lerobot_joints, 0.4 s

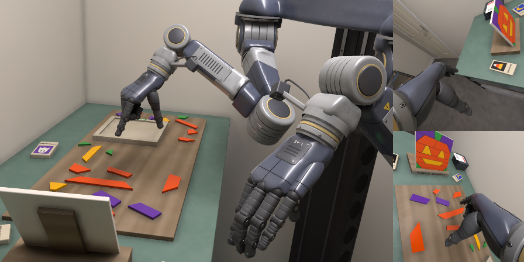R joints -52 61 74 124 -39 -98 -53, 442 -220 168, 0 0 -100, 100 0 0, 72, tips 15 -12 123, 16 105 124, 6 44 74, -10 40 66, -21 39 60. L joints 51 55 -49 105 40 -98 20, 518 279 197, 0 0 -100, -100 0 0, 96, tips 15 12 123, 21 -106 124, 4 -106 125, -13 -107 122, -28 -104 102. Torso joints 621. Base. Camera 911 596 517, -58 -73 -35, -80 60 7
{"right_j1.pos": -52.0, "right_j2.pos": 60.6, "right_j3.pos": 74.1, "right_j4.pos": 123.9, "right_j5.pos": -39.1, "right_j6.pos": -97.9, "right_j7.pos": -52.7, "right_grip.pos": 75, "right_thumb_x.pos": 15.1, "right_thumb_y.pos": -12.3, "right_thumb_z.pos": 123.0, "right_index_x.pos": 15.6, "right_index_y.pos": 105.5, "right_index_z.pos": 123.8, "right_middle_x.pos": 5.9, "right_middle_y.pos": 43.7, "right_middle_z.pos": 74.4, "right_ring_x.pos": -10.0, "right_ring_y.pos": 39.9, "right_ring_z.pos": 65.9, "right_little_x.pos": -21.4, "right_little_y.pos": 38.9, "right_little_z.pos": 59.9, "left_j1.pos": 51.5, "left_j2.pos": 54.8, "left_j3.pos": -49.0, "left_j4.pos": 105.2, "left_j5.pos": 40.2, "left_j6.pos": -97.7, "left_j7.pos": 19.9, "left_grip.pos": 100, "left_thumb_x.pos": 15.1, "left_thumb_y.pos": 12.0, "left_thumb_z.pos": 123.1, "left_index_x.pos": 21.1, "left_index_y.pos": -105.6, "left_index_z.pos": 124.2, "left_middle_x.pos": 4.0, "left_middle_y.pos": -106.2, "left_middle_z.pos": 125.3, "left_ring_x.pos": -12.5, "left_ring_y.pos": -106.9, "left_ring_z.pos": 121.5, "left_little_x.pos": -28.1, "left_little_y.pos": -104.4, "left_little_z.pos": 102.2, "t1.pos": 621.1, "forward.pos": 0.0, "left.pos": 0.0, "turn_left.pos": 0.0}

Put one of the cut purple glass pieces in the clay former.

{"right_j1.pos": -53.3, "right_j2.pos": 59.8, "right_j3.pos": 75.6, "right_j4.pos": 122.9, "right_j5.pos": -37.4, "right_j6.pos": -97.0, "right_j7.pos": -52.2, "right_grip.pos": 65, "right_thumb_x.pos": 15.1, "right_thumb_y.pos": -2.3, "right_thumb_z.pos": 124.0, "right_index_x.pos": 14.6, "right_index_y.pos": 95.4, "right_index_z.pos": 124.8, "right_middle_x.pos": 5.9, "right_middle_y.pos": 43.7, "right_middle_z.pos": 74.3, "right_ring_x.pos": -10.0, "right_ring_y.pos": 40.0, "right_ring_z.pos": 65.9, "right_little_x.pos": -20.9, "right_little_y.pos": 38.8, "right_little_z.pos": 60.5, "left_j1.pos": 51.5, "left_j2.pos": 54.8, "left_j3.pos": -49.0, "left_j4.pos": 105.2, "left_j5.pos": 40.2, "left_j6.pos": -97.7, "left_j7.pos": 19.9, "left_grip.pos": 100, "left_thumb_x.pos": 15.1, "left_thumb_y.pos": 12.0, "left_thumb_z.pos": 123.1, "left_index_x.pos": 21.1, "left_index_y.pos": -105.6, "left_index_z.pos": 124.2, "left_middle_x.pos": 4.0, "left_middle_y.pos": -106.2, "left_middle_z.pos": 125.3, "left_ring_x.pos": -12.5, "left_ring_y.pos": -106.9, "left_ring_z.pos": 121.5, "left_little_x.pos": -28.1, "left_little_y.pos": -104.4, "left_little_z.pos": 102.2, "t1.pos": 621.1, "forward.pos": -0.1, "left.pos": 0.0, "turn_left.pos": 0.0}
